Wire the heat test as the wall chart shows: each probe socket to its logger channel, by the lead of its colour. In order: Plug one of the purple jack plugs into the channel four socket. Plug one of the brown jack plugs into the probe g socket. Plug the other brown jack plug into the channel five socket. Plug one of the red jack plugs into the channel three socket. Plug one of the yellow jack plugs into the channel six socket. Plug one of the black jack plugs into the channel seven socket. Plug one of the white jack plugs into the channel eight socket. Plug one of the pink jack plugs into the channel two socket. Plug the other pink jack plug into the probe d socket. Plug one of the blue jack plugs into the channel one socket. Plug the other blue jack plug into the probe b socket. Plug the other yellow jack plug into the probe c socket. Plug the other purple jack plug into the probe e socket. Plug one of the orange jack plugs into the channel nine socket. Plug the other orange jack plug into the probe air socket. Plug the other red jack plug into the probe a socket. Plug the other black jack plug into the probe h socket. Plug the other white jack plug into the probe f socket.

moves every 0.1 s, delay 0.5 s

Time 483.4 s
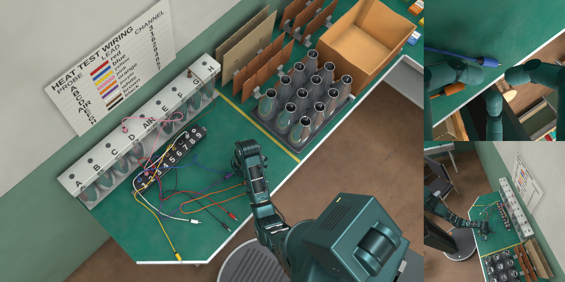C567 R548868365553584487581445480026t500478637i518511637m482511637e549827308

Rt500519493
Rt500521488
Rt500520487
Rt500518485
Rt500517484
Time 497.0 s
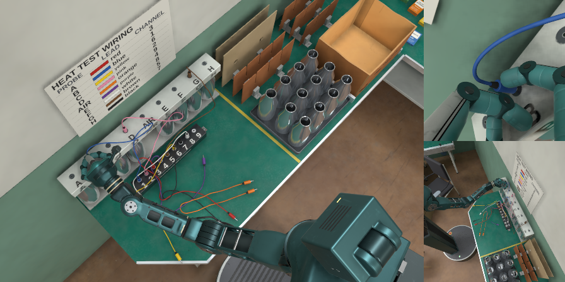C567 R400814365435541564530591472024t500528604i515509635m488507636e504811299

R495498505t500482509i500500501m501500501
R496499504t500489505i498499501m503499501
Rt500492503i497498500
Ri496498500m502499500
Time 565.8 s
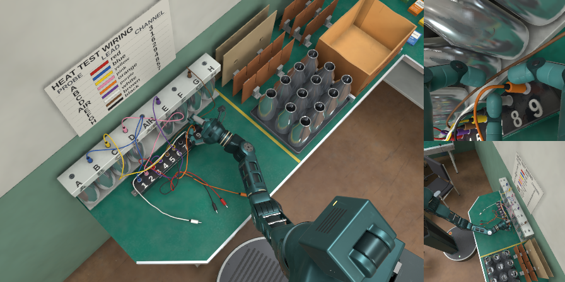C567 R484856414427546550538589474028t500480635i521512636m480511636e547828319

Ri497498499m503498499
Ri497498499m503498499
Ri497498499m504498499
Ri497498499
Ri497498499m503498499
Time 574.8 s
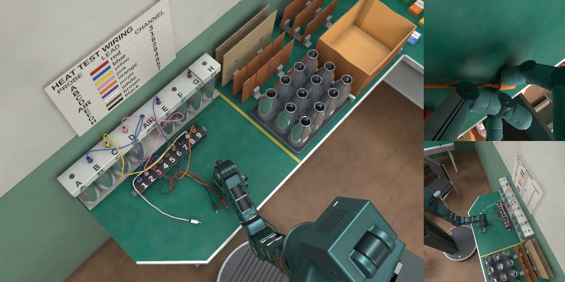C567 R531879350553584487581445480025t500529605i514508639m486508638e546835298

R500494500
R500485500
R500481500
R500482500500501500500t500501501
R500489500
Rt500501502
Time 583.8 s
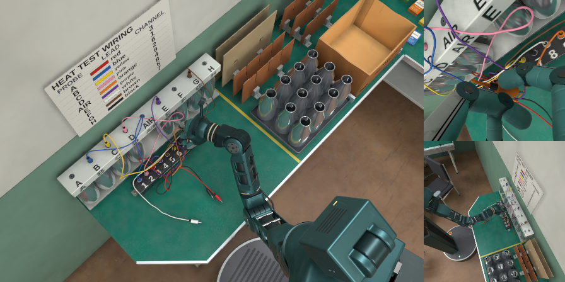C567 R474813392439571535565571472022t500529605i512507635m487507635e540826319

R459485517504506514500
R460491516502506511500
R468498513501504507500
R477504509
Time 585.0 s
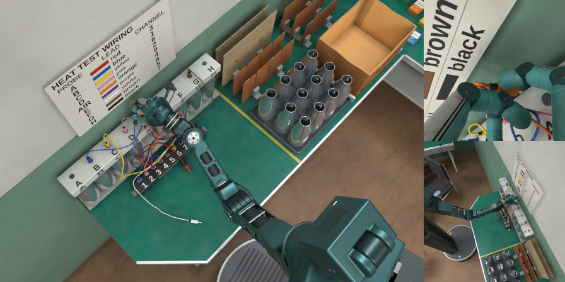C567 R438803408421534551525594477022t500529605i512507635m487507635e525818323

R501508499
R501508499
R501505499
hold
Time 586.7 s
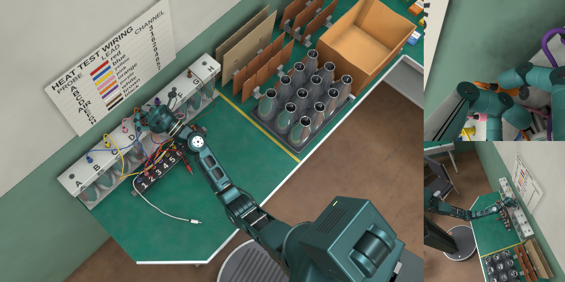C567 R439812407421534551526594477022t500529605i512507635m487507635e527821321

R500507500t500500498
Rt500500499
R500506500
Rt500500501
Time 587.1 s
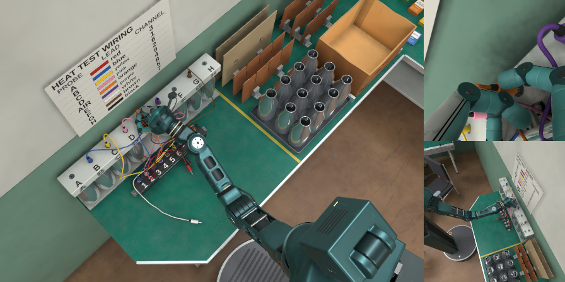C567 R440814407423537551529593477022t500529605i512507635m488507635e527821321

Rt500490514i497498502m503498502
R500503500t500463530i502501503m498501503
R500501499499500498500t500454529i507504502m493504502
R501497498499500495500i508505501m493504501
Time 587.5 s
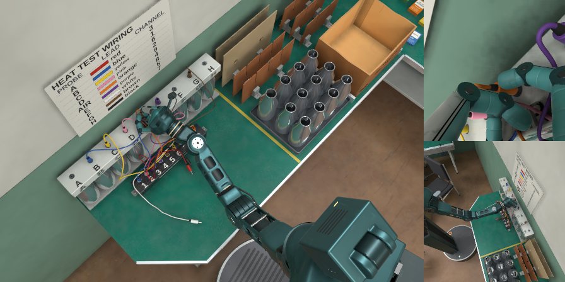C567 R440814407423537551529593477022t500529604i512507635m488507634e527821321

R503493497498500493500t500475511i508505500m493504500
R503492497498500494500t500481507
R503490497t500486504
R502490499t500493501i500500499m500500499
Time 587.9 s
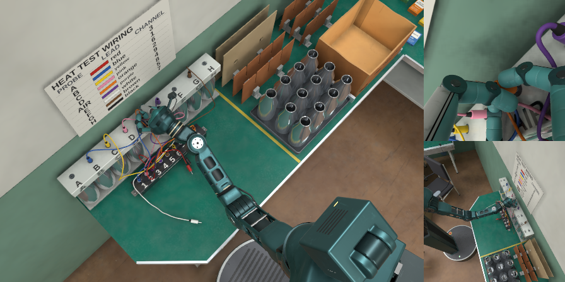C567 R440814407423539551531592476006t500502627i514508637m486508637e527821320

R499492501t500504498i498499499m502499499
R495495504t500507498i497498499
R493499504t500506499m502499500
R495500503
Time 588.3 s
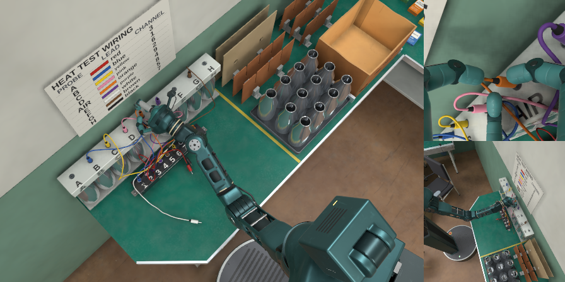C567 R442811405426545550538589475034t500473638i521512637m479512637e527821321

hold
hold
hold
hold
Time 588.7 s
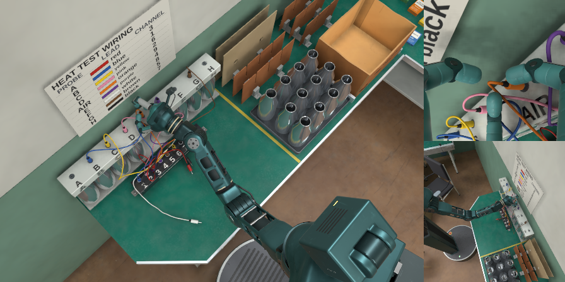C567 R440809407426545550538589475028t500478636i519511636m481511636e526819322

Ri498499501m502499501
hold
Ri498499501m503498500
Ri497498500m503498499
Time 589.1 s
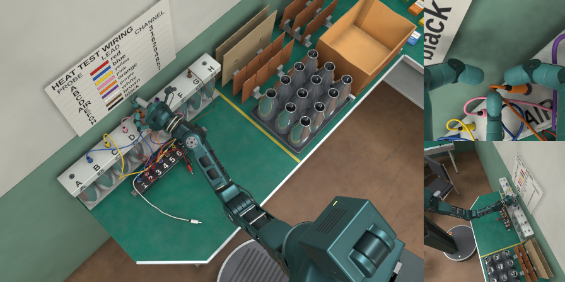C567 R440809407426545550537589475026t500478636i518511636m481511637e525819322

Ri497498499m503498499
Ri497498499m503498499
Ri497498499m503498499
Ri497498499m503498499
Ri497498499m503498499
Ri497498499m503498499
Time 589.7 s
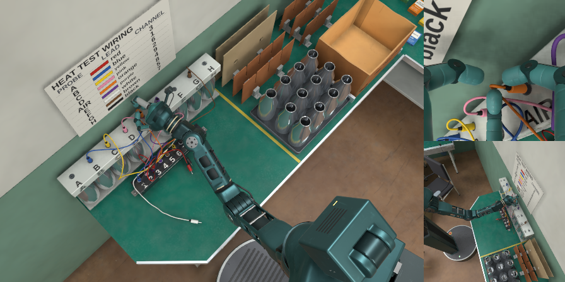C567 R440809407426545550538589475021t500479637i515509637m485509637e525819322

Ri497498499m503498499
Ri497498499m503498499
Ri497498499m503498499
R500504500i497498498m504498498
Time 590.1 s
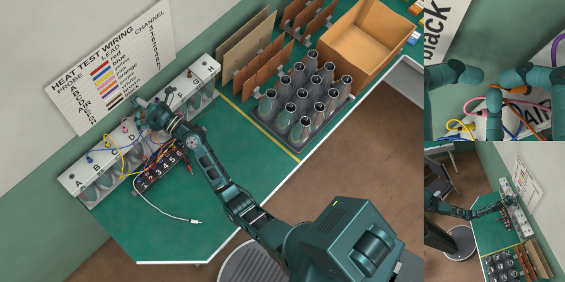C567 R440809407426545550538589475016t500479637i511507636m488507636e525819322

R500511501i496498498
R499516500m504498498
R499520500i497498499
R499522500i497498499
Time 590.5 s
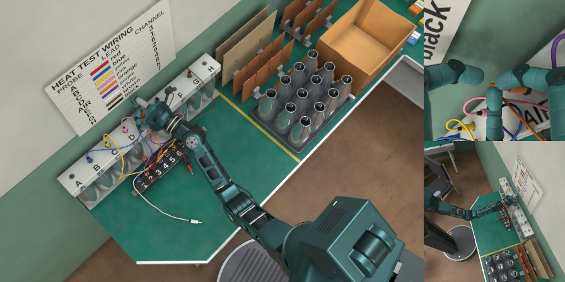C567 R440809407426545550538589475011t500479637i509505635m491505635e525819322

R498522501
R498520502i498499500m502499499
R498520501i498499500
R498517501
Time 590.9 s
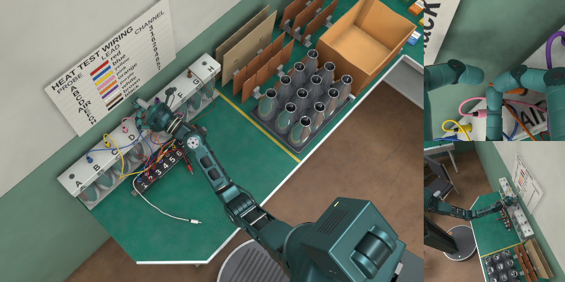C567 R440811407426544551536590476009t500479637i507504633m493504634e526819322

R498510501
R499507501
R499507501
R499507500
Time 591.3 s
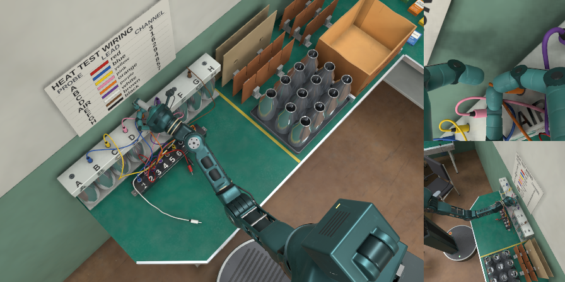C567 R440812407426543551536590476009t500479637i507504633m492504633e526819322

hold
hold
R500505500i513508504m488507503
R501502499i516509504m485508503
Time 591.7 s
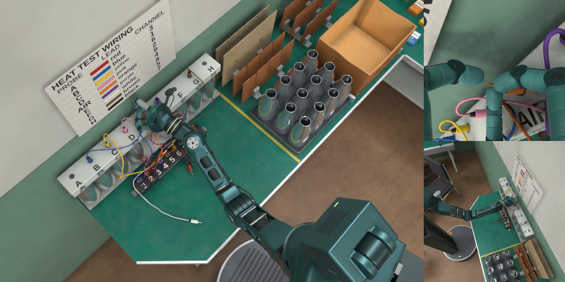C567 R440812407426545550537589475009t500479637i507504633m492504634e526819322

R506501493i517510504m485509503
R513496487i508505501m489506502
R520495480m493504501
R524494476m502499500
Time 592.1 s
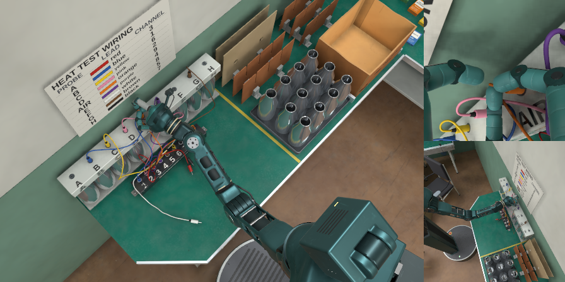C567 R440812407426545551537589475011t500479637i508505634m491505634e526819322

R525494475i497498500m505497500
R526496476i496497499m506497499
R529501475499500499500
R533507475498501498500
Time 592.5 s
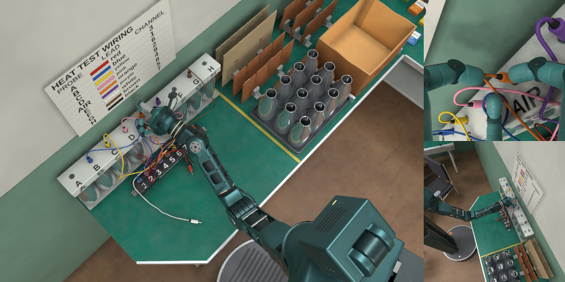C567 R445811402426545550538589475035t500478637i523513637m476514637e530824317

R536518479497502496500
R538528483496502494500
R537534486495503494500
R536536488495504494500
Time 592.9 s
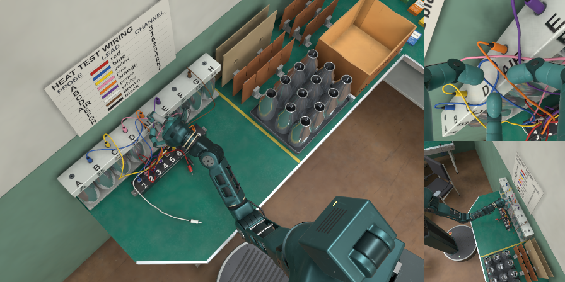C567 R457810391427546550538589474028t500478637i520511637m481511637e538831308

R536537489495504493500
R536537489494504493500
R535537490494505493500
R533538490494505493500
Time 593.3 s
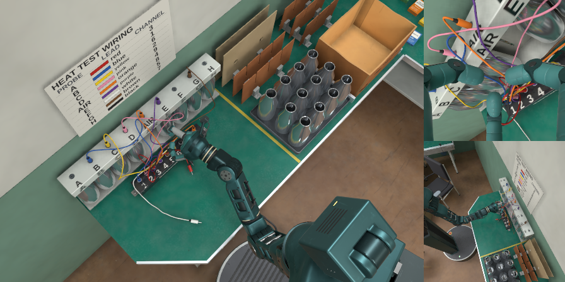C567 R474821382432554550543584468027t500478637i519511636m481511636e547836296

R530539491494505492500
R526538493494504492500
R517532496495503494500
R509523498497502496500
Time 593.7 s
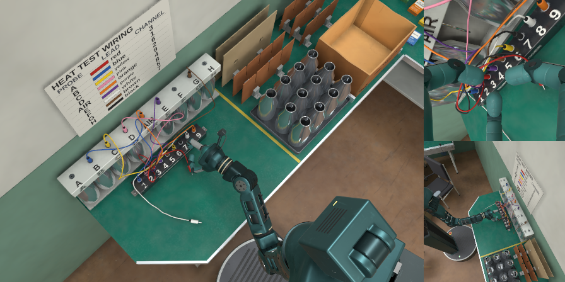C567 R490838377441564549549577458027t500478637i519511636m481511636e555838284

R504512499498501498500
R501504500
hold
hold
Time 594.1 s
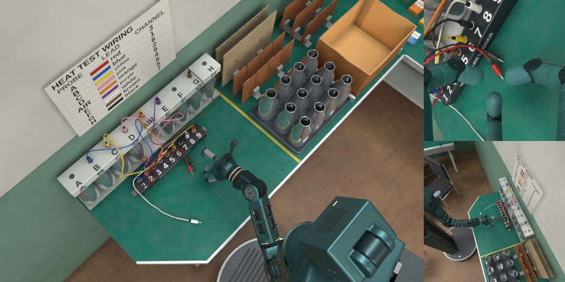C567 R501854374451574547553568449027t500478637i519511636m481511636e558839277

Rt500506505
Rt500508508
Rt500514500
Rt500521488
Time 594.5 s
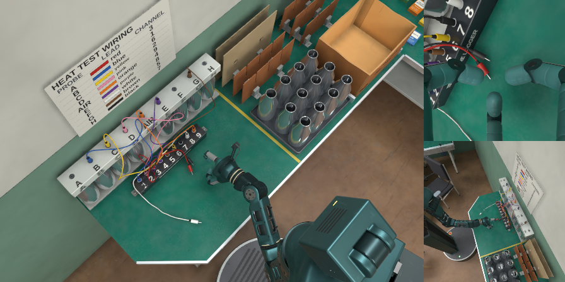C567 R502857374453575546554566447027t500478637i519511636m481511636e558839276

Rt500521488
Rt500519486
Rt500517484
Rt500516483
Rt500514485
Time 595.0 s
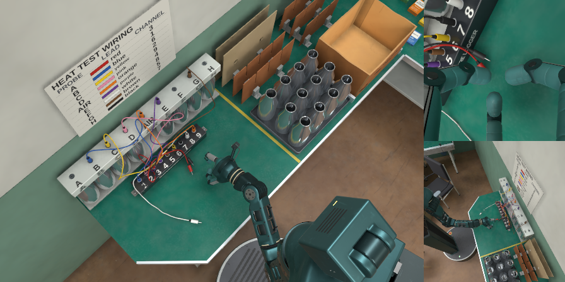C567 R502857374453575546554566447017t500494638i519511636m481511636e558839276

Rt500512488
hold
hold
R497502501496499499500t500501499
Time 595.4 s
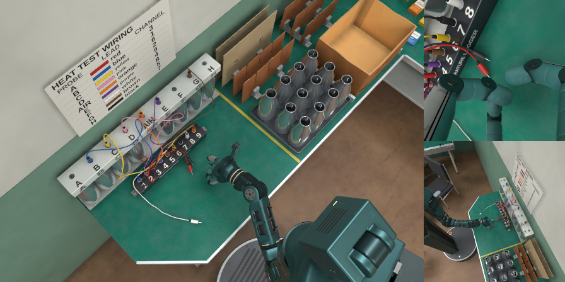C567 R502857374453575546554566447025t500518618i519511636m481511636e558839276

R493504502492499499500
R490506503489499499500
R489507503487499498500
R489508503486499498500
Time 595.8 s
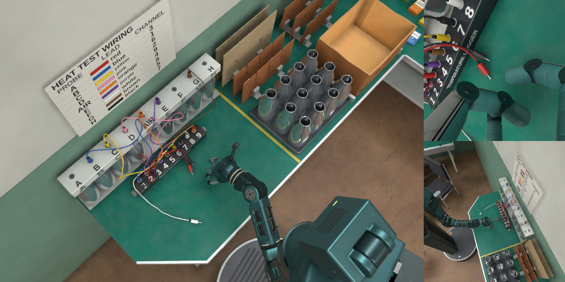C567 R502857374453575546554566447033t500529606i519511636m481511636e558839276

R488507503486499498500
R488507503486499498500t500500499
R488508503486499498500
R488509503485499498500
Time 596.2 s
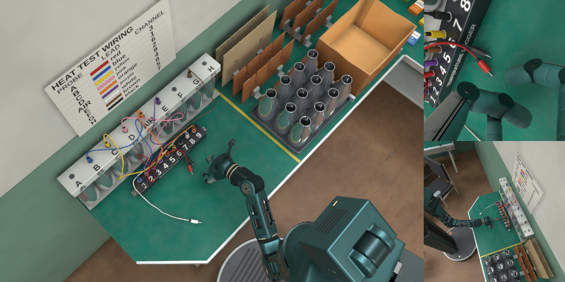C567 R498860375454583533556556439033t500530606i519511636m481511636e555838284

R488508503485499499500
R488507503486499499500t500500501
R489507502487498498500
R491506502490499498500
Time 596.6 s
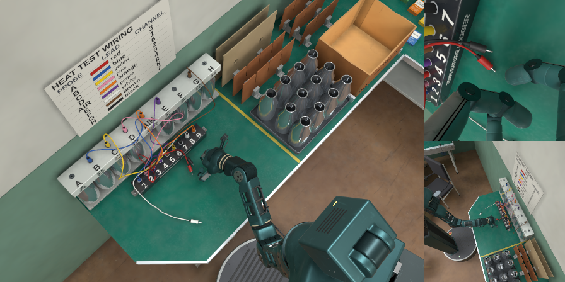C567 R493863375456589514558540429033t500530606i519511636m481511636e551837295

R494504502493500499500
R497502501496500500500
Rt500500499
Rt500500498
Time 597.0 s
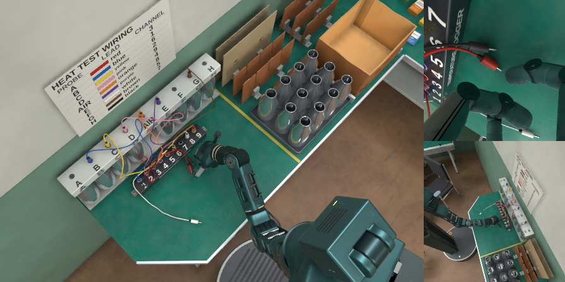C567 R488867376458591493561522424033t500530606i519511636m481511636e546833307

hold
R500501499501500499500t500499500
R496503499502499497500t500500501
R492505499502499495500t500500502
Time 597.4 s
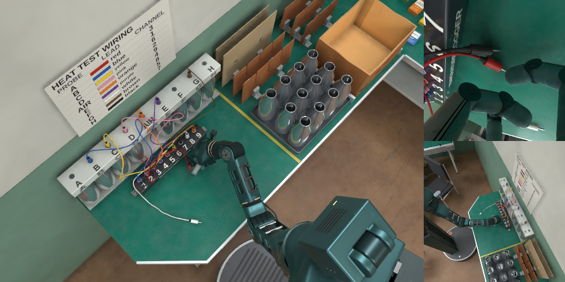C567 R486868376459590486561516422033t500530606i519511636m481511636e545831310

R490507499503499493500
R490509499504498492500
R490509499503498492500
R490510500503499494500t500500498
R492511501502499496500
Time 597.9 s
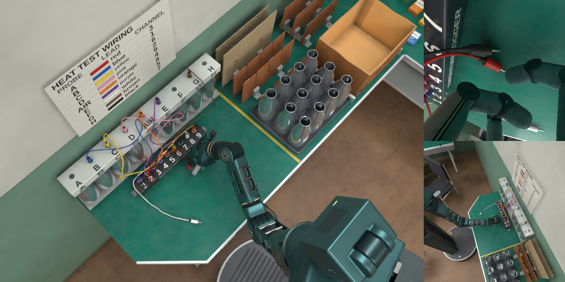C567 R485869376462591488562516423033t500529605i519511636m481511636e543831310

R494510502
R493505502
R492501502t500500501
R495500501t500500502
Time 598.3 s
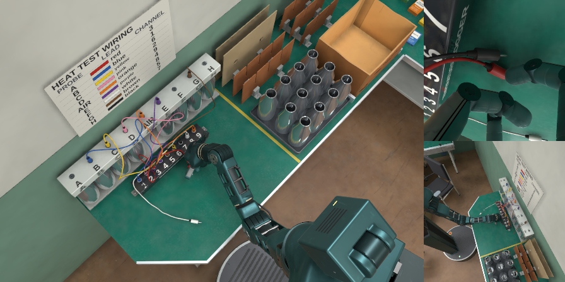C567 R481874376473596491566512425033t500529606i519511636m481511636e539830310

hold
hold
hold
Rt500500498
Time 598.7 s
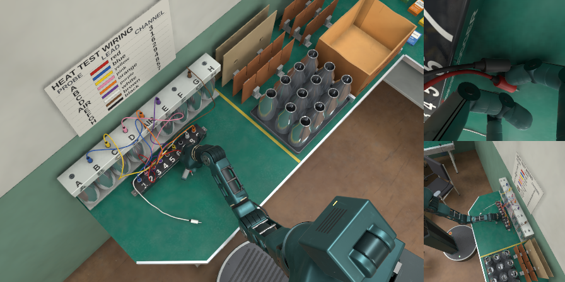C567 R478876377475596492566511426033t500530605i519511636m481511636e537829312

hold
R500499501
R500497502
R500496502t500500501
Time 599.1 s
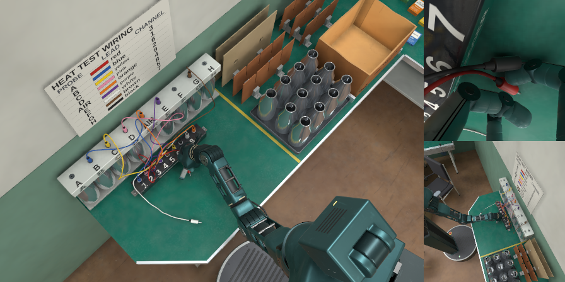C567 R477877377475596492566511426033t500529607i519511636m481511636e537829312

hold
Rt500500502
Rt500500501
Ri497498501m503498501
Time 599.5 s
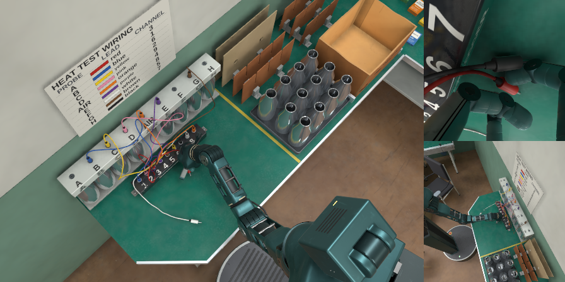C567 R477876377475596492566511426033t500530605i519511636m481511636e537829312

Rt500500498i493496502m507496502
Ri490494496m510494496
Ri488493492m512493492
Ri488493490m512493490
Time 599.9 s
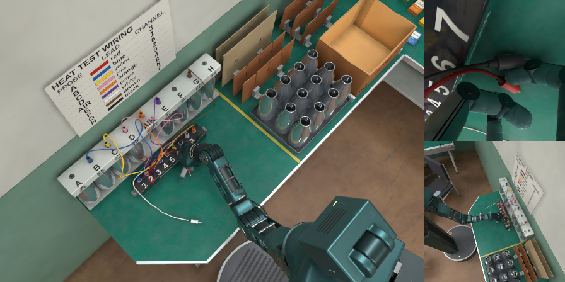C567 R477875377475596492566511426033t500530606i519511636m481511636e537829312

Rt500500501i488493490m512493490
hold
Rt500500502
hold
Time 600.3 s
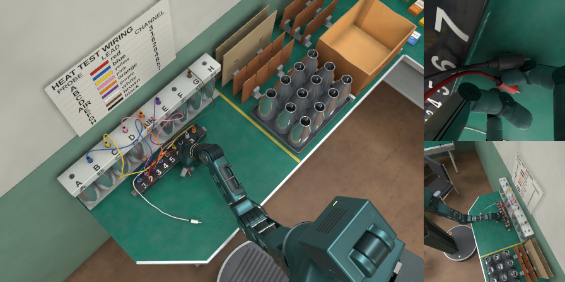C567 R477875377475596492566511426024t500530605i514508637m487508637e537829312

hold
R504496497498497500500t500499498
R507492494497494499500
R509489494496493498500
R509489493495492497500
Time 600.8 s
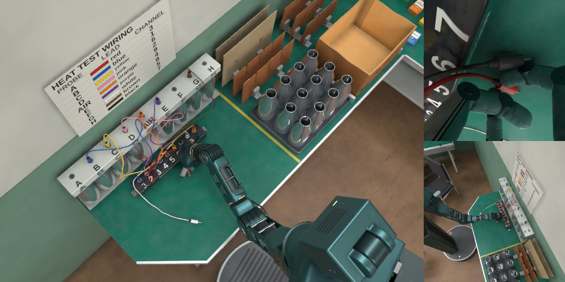C567 R477875377475596492566511426024t500530607i514508637m487508637e537829312

R511489494495491497500
R514491495496491496500
R517492497497491495500
R519493499499491494500
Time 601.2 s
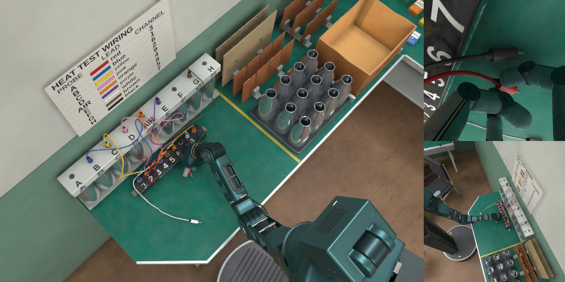C567 R480873375477596486571507430024t500529605i514508637m487508637e537828314

R521494501500491493500
R522495502501491492500
R523496503501491492500
R523496504501492492500
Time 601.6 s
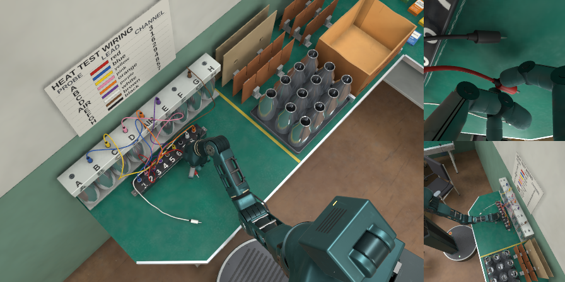C567 R486868373485597478580499441024t500529605i514508637m487508637e538827317

R523496504502492492500
R522497503502492493500
R523498503502492493500
R523498503503492492500
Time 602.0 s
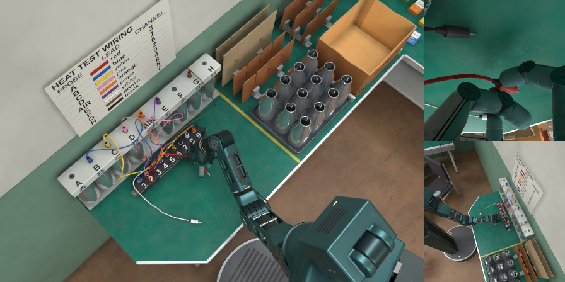C567 R496866373499598479587490452024t500529605i514508637m487508637e539826319

R523499503503493493500
R523499503503494493500
R523498502503494493500
R522498502503494494500
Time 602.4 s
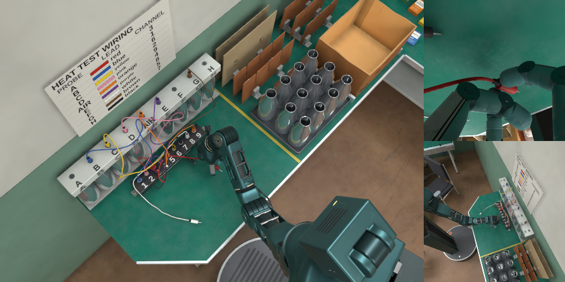C567 R507865375512598483591482463024t500529605i514508637m486508637e540825320

R521499502503494494500
R521500502504494494500
R522500502504495494500
R522500502504495494500
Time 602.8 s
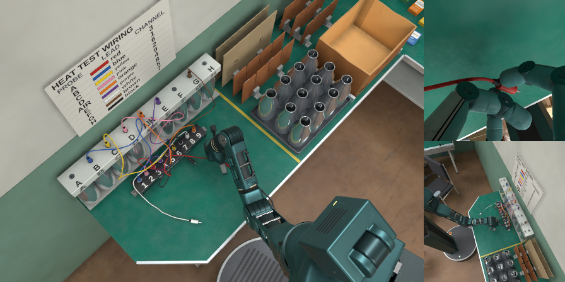C567 R517864377524597489592474471024t500528605i514508637m486508637e542826320

R521501502504495494500
R521501502504495494500
R519500502504495495500
R515500502503496496500
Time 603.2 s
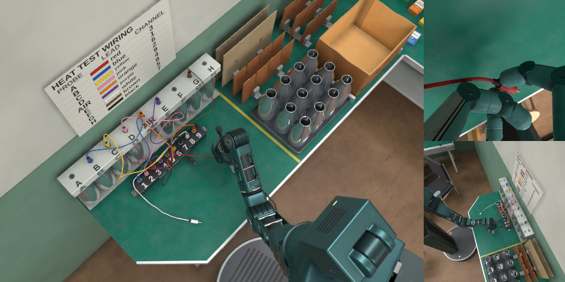C567 R527864378533594497592468477024t500529605i514508636m486508637e544828317

R509500501
hold
hold
R500500500
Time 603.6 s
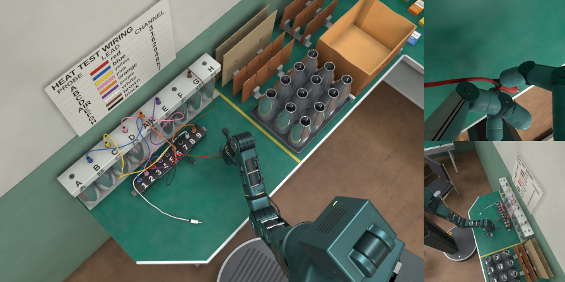C567 R536864379540591506591461482024t500529605i514508636m486508637e547830314

hold
hold
hold
R506500500501499499500
